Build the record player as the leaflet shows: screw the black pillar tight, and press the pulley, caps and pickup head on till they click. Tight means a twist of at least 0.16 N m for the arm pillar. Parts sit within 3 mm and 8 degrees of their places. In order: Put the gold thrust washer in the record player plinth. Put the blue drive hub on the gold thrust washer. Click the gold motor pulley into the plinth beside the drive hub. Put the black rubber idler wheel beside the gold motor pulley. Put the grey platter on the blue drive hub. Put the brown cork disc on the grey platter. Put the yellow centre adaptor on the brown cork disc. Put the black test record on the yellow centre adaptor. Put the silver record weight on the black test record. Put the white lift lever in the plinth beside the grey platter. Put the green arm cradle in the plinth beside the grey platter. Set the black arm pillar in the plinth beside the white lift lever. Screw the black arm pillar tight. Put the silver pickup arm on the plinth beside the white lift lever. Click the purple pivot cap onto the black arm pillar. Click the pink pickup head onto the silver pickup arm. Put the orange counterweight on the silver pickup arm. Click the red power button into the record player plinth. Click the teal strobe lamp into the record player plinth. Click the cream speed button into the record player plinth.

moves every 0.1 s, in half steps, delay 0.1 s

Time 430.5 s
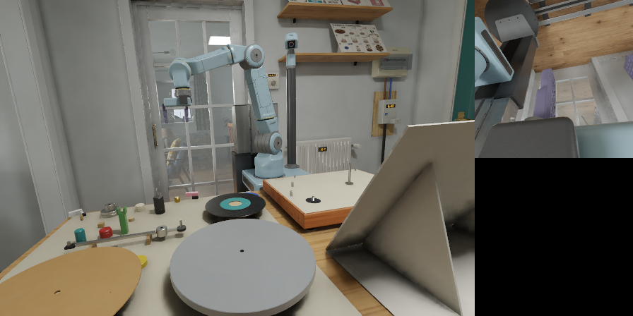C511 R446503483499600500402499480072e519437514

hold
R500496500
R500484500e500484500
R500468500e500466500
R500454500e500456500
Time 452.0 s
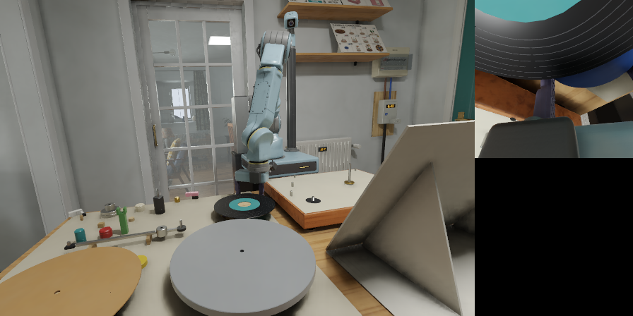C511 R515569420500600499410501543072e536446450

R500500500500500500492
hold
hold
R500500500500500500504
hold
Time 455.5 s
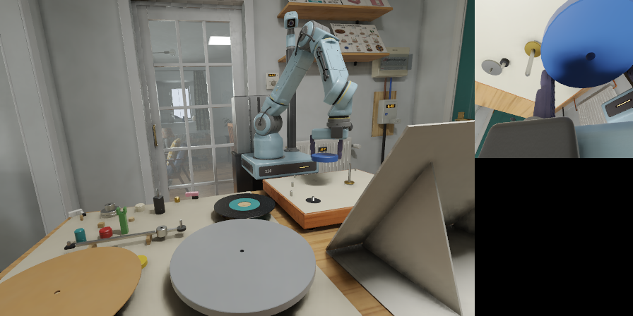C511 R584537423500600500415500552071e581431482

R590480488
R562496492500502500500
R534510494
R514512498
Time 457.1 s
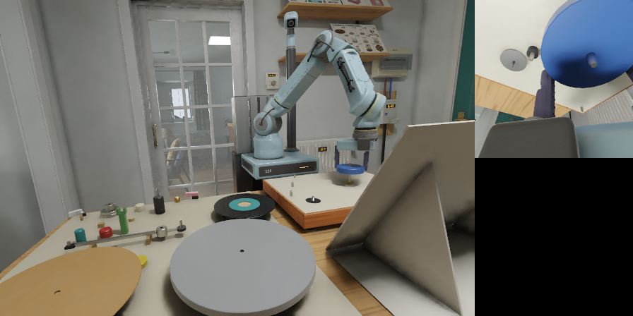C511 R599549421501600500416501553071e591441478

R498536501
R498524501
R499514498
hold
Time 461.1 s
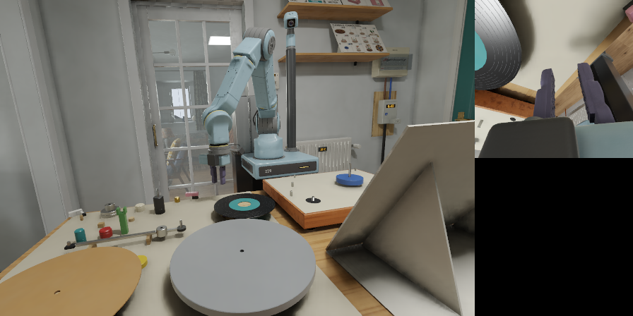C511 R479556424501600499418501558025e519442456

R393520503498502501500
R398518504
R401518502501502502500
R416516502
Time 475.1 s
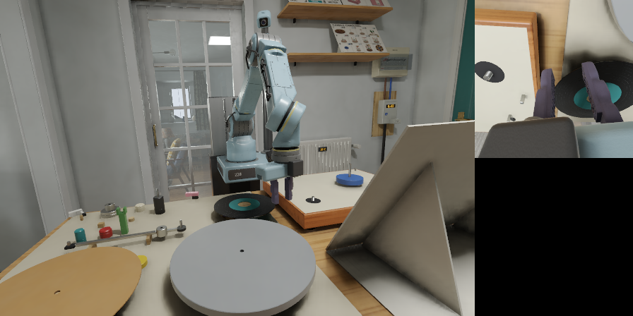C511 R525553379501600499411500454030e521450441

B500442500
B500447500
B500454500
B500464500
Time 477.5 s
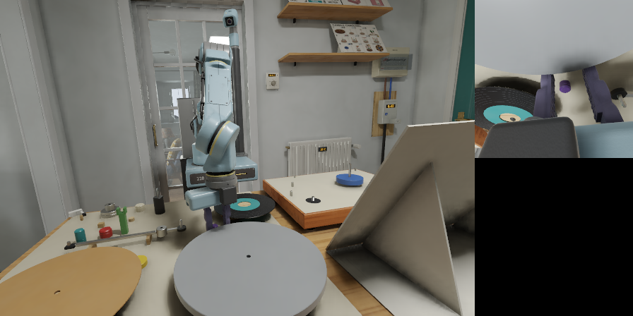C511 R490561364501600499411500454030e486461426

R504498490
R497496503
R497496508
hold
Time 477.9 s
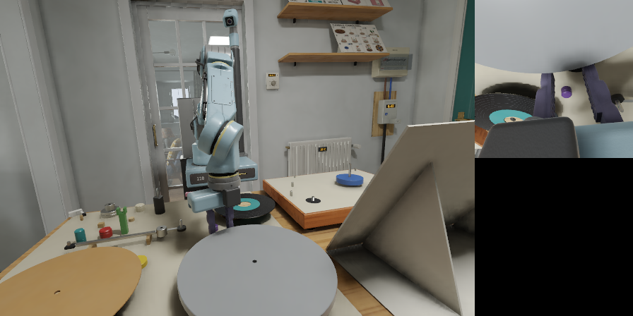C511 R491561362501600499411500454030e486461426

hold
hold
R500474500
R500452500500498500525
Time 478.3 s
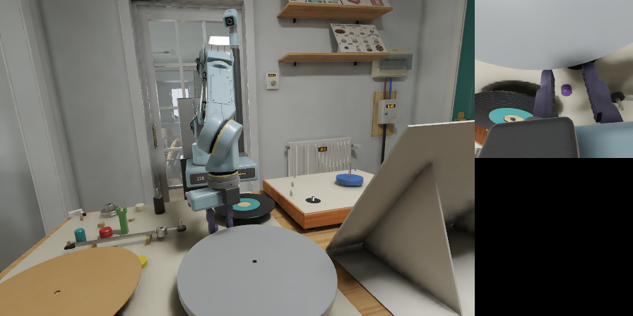C511 R491559362501600499411500454030e486460427

R497452499500492500500
R495474498501486502500
R494508496500486500500
R497538497500488500500
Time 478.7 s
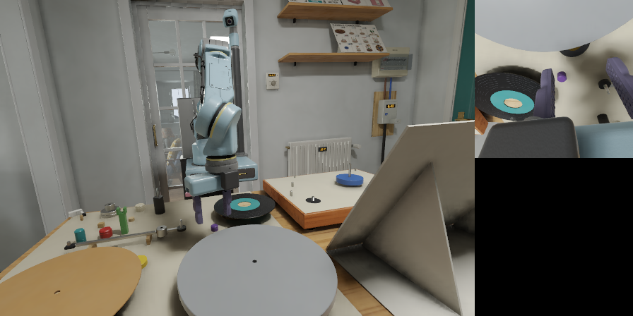C511 R490553362500600499416500446055e484457428

R497552499
R500546500
R500526500
hold
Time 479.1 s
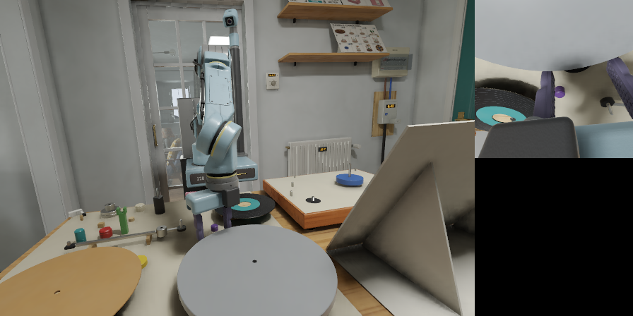C511 R490562362500600499417500444055e484462425

hold
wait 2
R500510500
R501520502
R501524502
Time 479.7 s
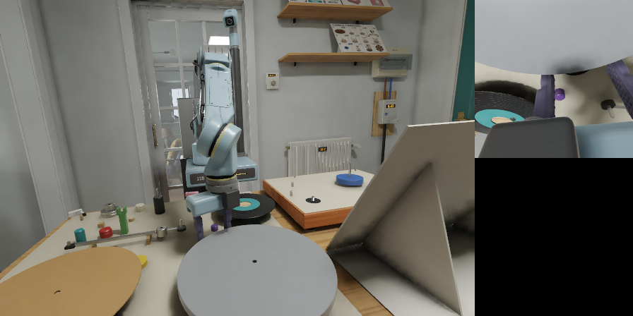C511 R490563362500600499417500444055e484462425

R500520500
R497516499
R497514497
R497508499
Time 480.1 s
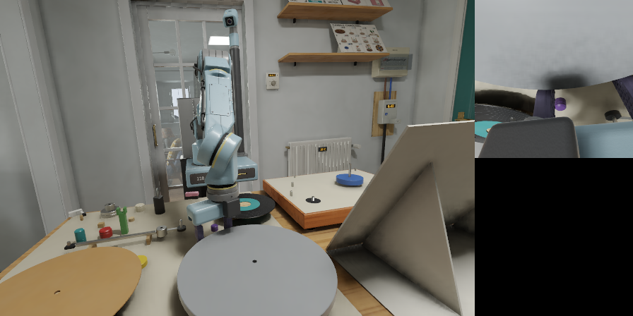C511 R490568361500600499417500444055e484466423

hold
R500500500
R499500498500500500460
R500500500500500500460
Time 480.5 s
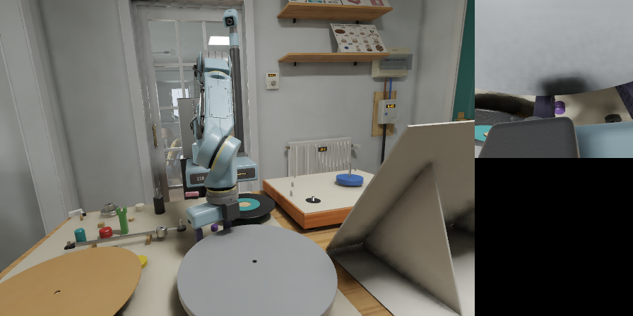C511 R490569361500600499417500444055e484466423

R500500500500500500460
hold
R500500500500500500460
R500500500500500500490
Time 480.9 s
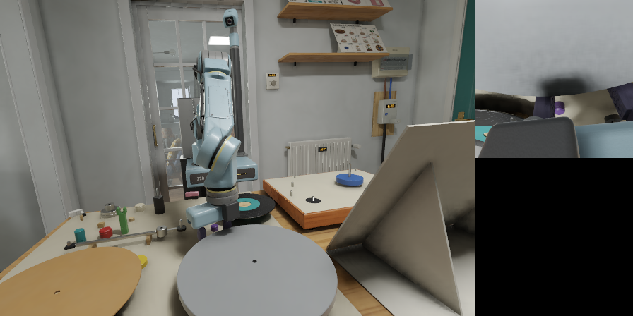C511 R489569361500600499417500444047e484466423

R500500500500500500490
R500500500500500500490
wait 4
R498496501
R495494504
R481496512
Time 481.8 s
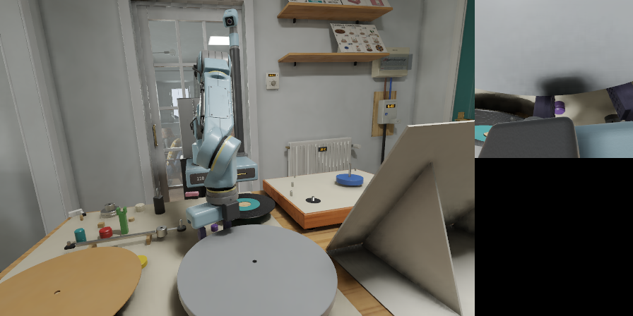C511 R489568361500600499417500444047e484466423

R469498519
R476492514
R492484506
R500474500
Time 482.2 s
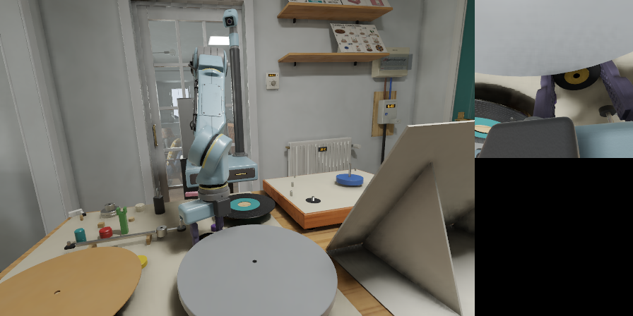C511 R485567364500600499417500444047e481462425

R500466500
R500450500
R506442504
R532450515500496500500
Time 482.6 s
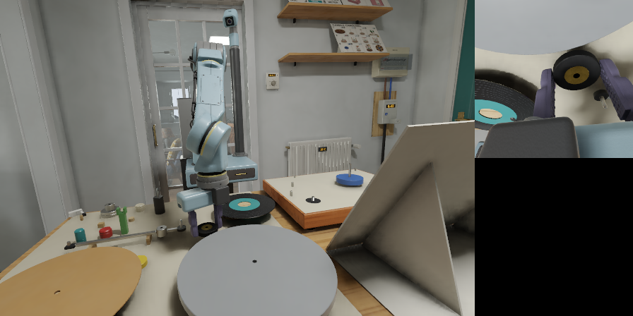C511 R485559364500600499417500444047e481458427

R562464529500492500500
R585480538500490500500
R596490544500488500500e557484533
R602494547500488500500
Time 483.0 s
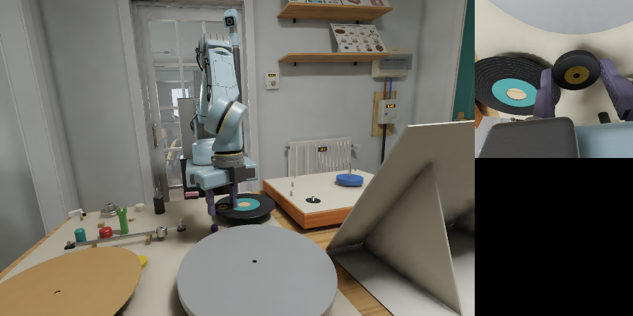C511 R499551371500600499420500439047e490450435

R602496547501488502500
R599494546500488500500
R602494547502488499500
R604494548500488500500
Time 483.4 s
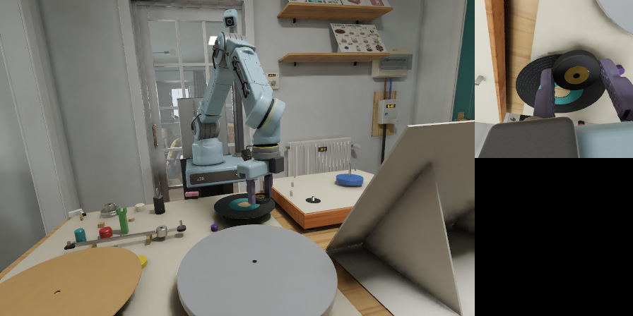C511 R518550380500600499426499433047e499449440

R602496547500488500500
R600494547500488500500
R602494547500488500500
R604496548500488500500
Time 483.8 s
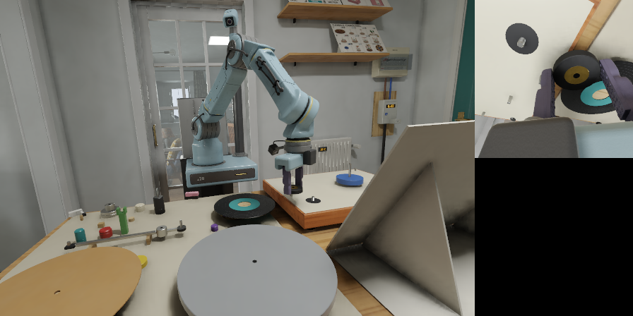C511 R543549392500600499433499426047e513450449

R602496547500488500500
R602494547500488500500
R600496547500488500500
R602496547499488498500
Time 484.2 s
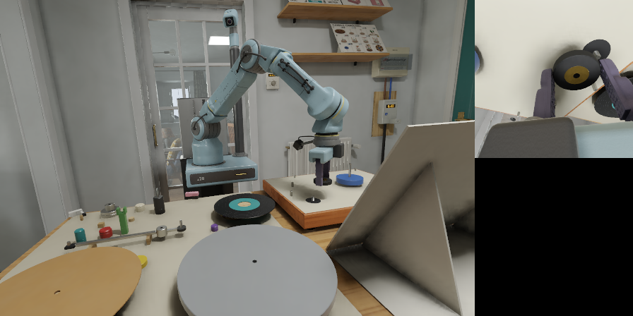C511 R563548400500600499439499421047e521452453

R602496547501488497500
R602494547502488499500
R600496547500488500500
R599496546500488500500
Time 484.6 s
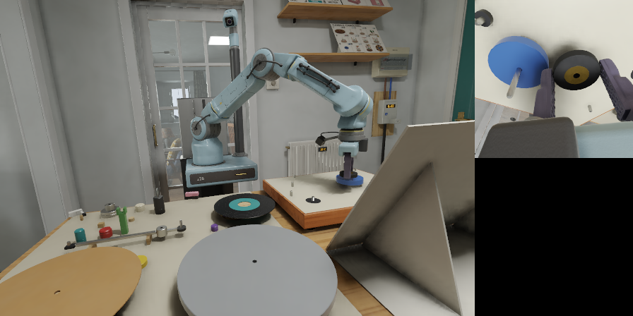C511 R588546412501600500447500415047e534461460

R591496542500488500500
R568508533500492500500
R538520519499496498500
R518516506
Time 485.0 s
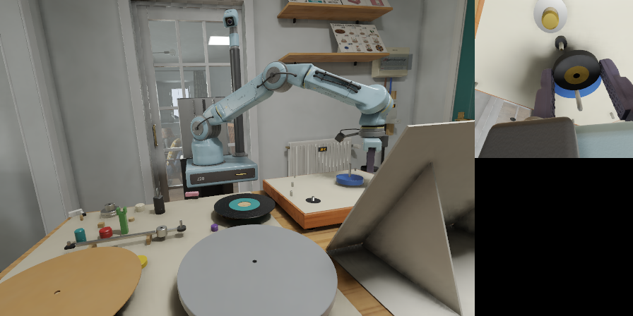C511 R605547420500600499454500411047e542471463

hold
hold
hold
hold
R499504498
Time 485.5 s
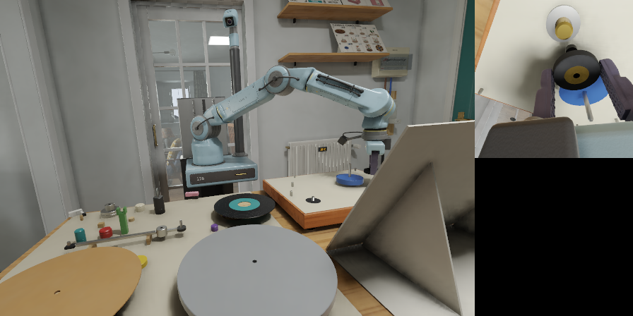C511 R606548420501600499454500411047e542471463

R499510498
R500512500
R500512500499500503500
R500512500
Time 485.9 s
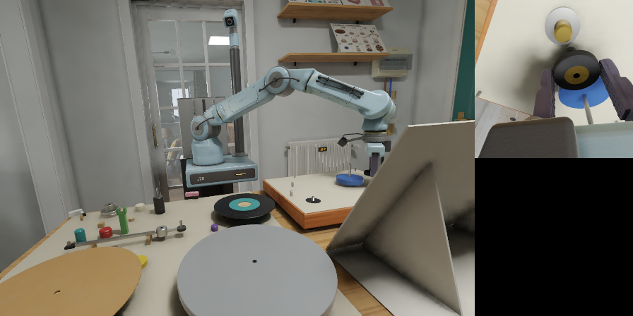C511 R606550420501600499454500411047e542472463

R502512499
R500510500
R500510500
R500512500
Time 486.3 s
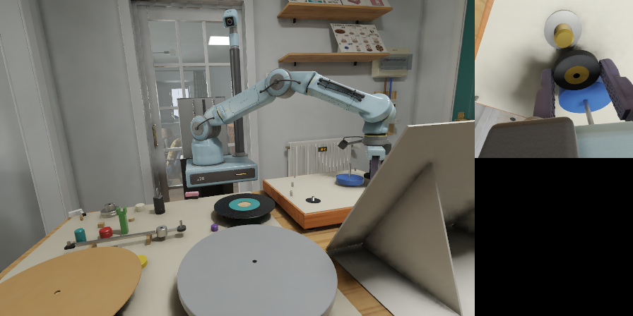C511 R606553420500600499454499411047e543474463

R500512500
R500512500
R500510500
R500510500
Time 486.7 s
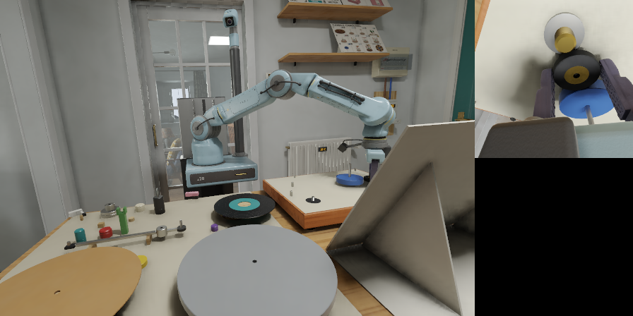C511 R606555420500600499454499411047e544475463

hold
hold
hold
R500502500500500500510
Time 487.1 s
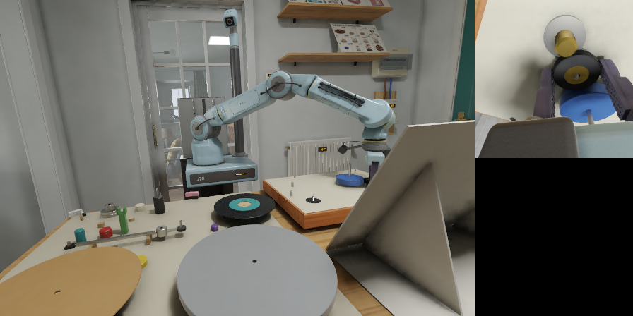C511 R606556420500600499454499411047e544476462

R500502500500500500509
hold
R499500498
hold
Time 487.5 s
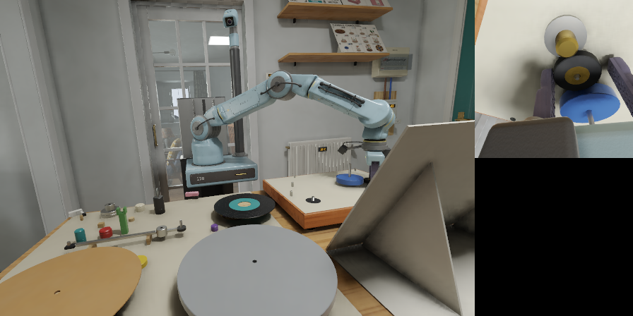C511 R606556420500600499454499411056e544476462

R500500500
R501498502
hold
hold
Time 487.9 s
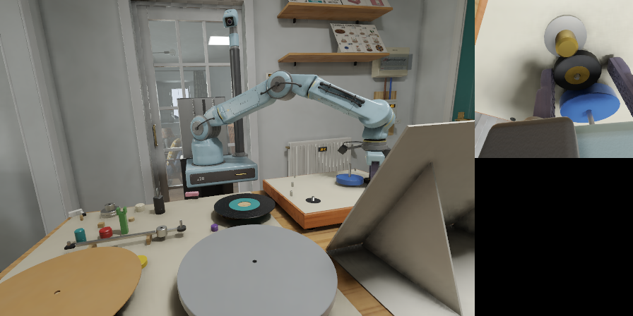C511 R607556420500600499454499411056e544476463

hold
hold
R501470502
R498442501500498500516
R489442494497490503500
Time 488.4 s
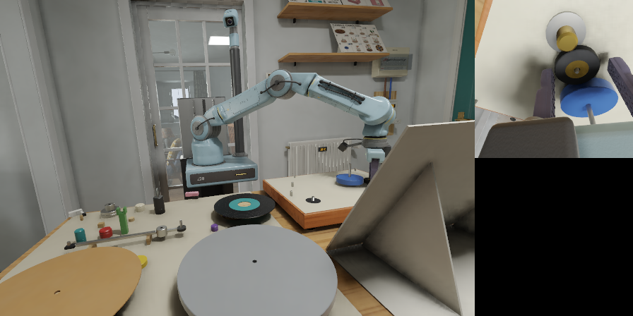C511 R606550421500600499454499411056e543473463

R479464485494480507500
R472482479493472509500e496482506
R467492479492468512500
R467498477490466513500
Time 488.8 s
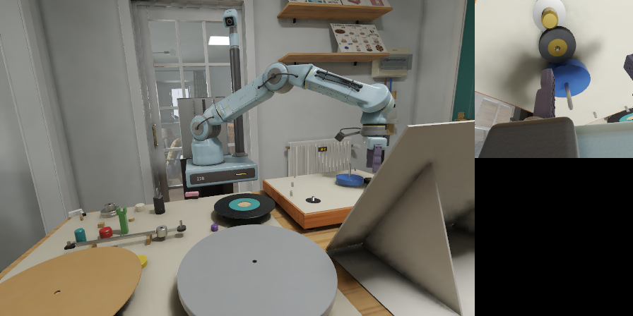C511 R601545417495600494469493405072e541469464

R466498475490466513500
R464496476492466512500
R464498476492466512500
R464498476490466513500
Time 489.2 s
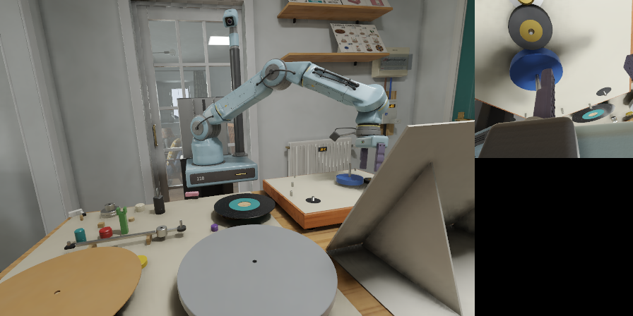C511 R593544411488598484499484401072e539465464

R467496477490466513500
R467496477492466512500
R466496475492466512500
R463498474491466515500
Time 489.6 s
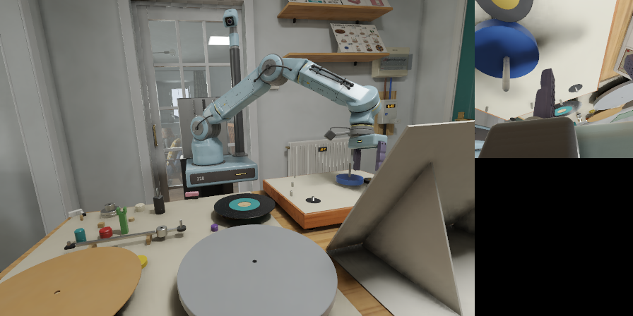C511 R585544406484595474526478406072e536460465

R466498475492466516500
R467496477494468516500
R464496476494468516500
R464496476494468518500
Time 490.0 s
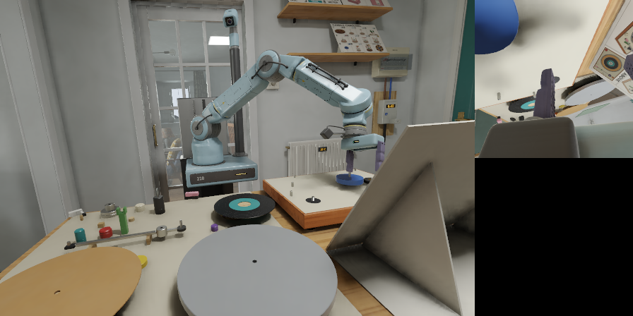C511 R578543401481591464551478417072e534457465

R466496475495468519500
R465496473495468519500
R464496476496470521500
R464496476494470522500
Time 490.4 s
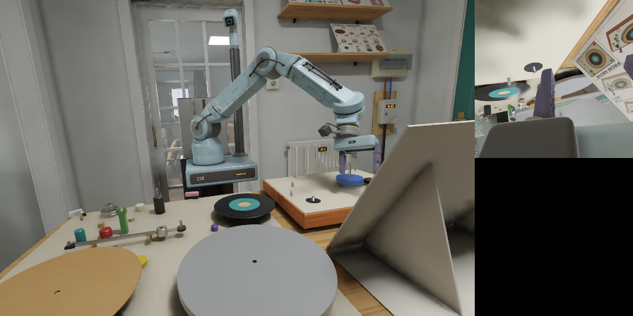C511 R570542396477587456572485432072e532455464

R466496475495472524500
R466496475497472523500
R467498477497474523500
R479496487497484514500
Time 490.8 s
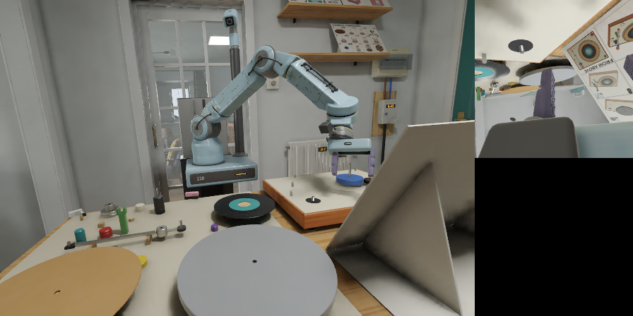C511 R563542390472581448586497450072e531454464

hold
R500500500
hold
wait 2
R485498491498488512500
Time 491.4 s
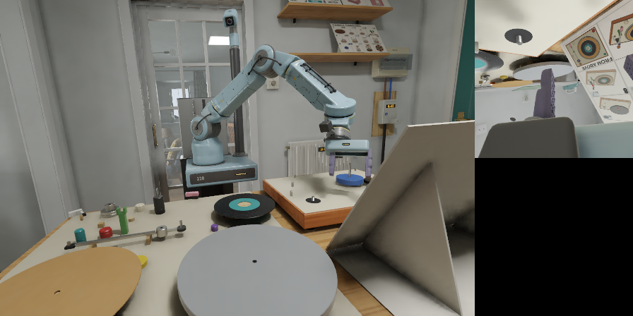C511 R562541390472580447587498451072e531454465

R470496480497476523500
R466496475497474525500
R468496474497474525500
R467496477497474525500
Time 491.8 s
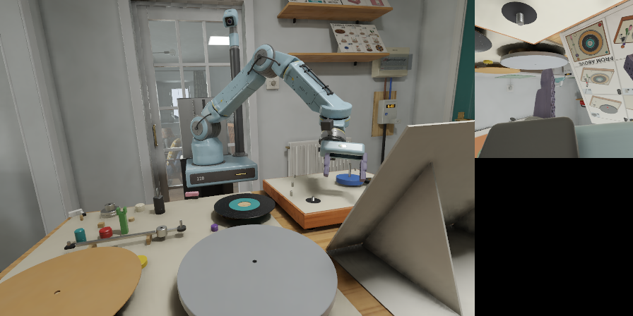C511 R555541385469573439594514468072e531453465

R467496477498472527500
R464496476499474529500
R464496476499476529500
R467496477499476529500
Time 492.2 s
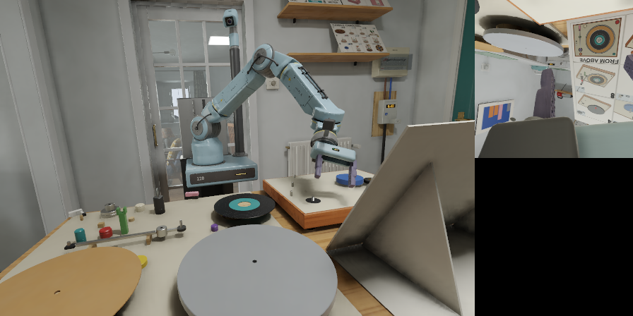C511 R548540380467567433594531484072e531453465

R467496477499478529500
R466494475498478531500
R467494477498480531500
R465496478500482532500
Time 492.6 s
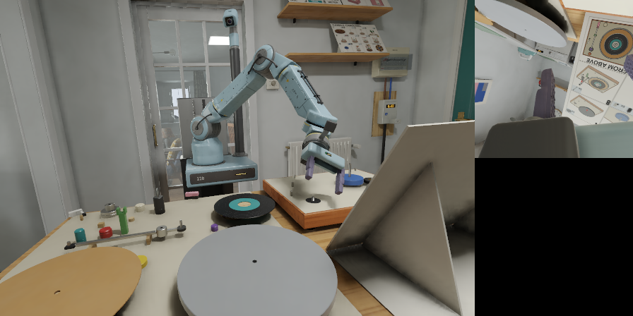C511 R540539375464557426584554501072e532455465

R464496476500482532500
R464494476499482535500
R467494479499484535500
R467496479500486532500
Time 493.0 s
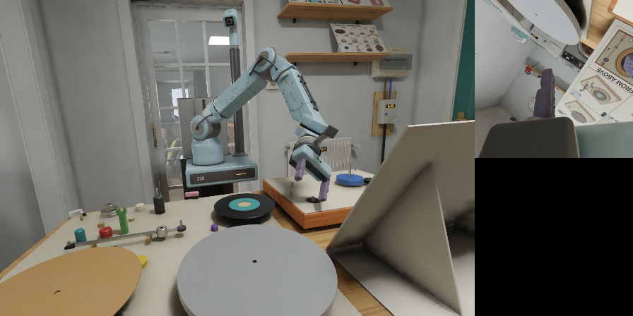C511 R532538370461547421567574511072e534457465

R465496478500484532500
R467496477501484534500
R467494477499484535500
R467494477499484535500
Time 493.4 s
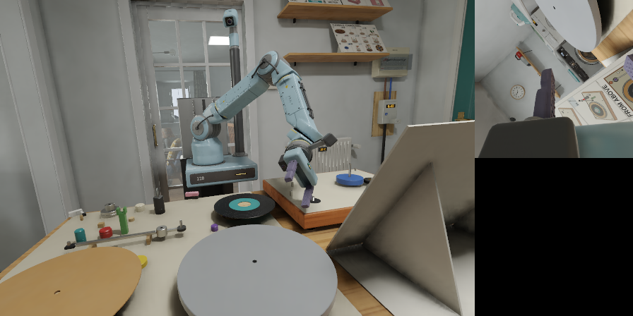C511 R525537365459537417544588518072e537461464

R467496477500484532500
R467496477501484534500
R469500478500486532500
R476512484500488526500
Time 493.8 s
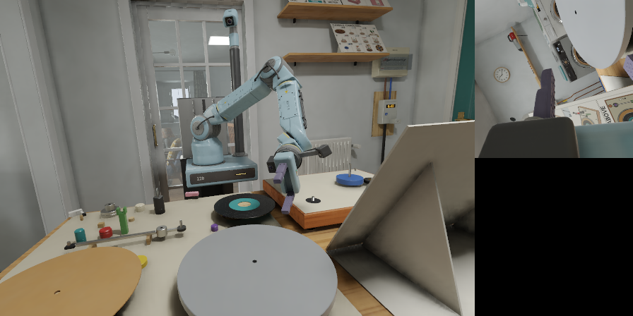C511 R518536360461528412519596522072e539466463

R482522488499492518500
R492516492499496509500
hold
hold
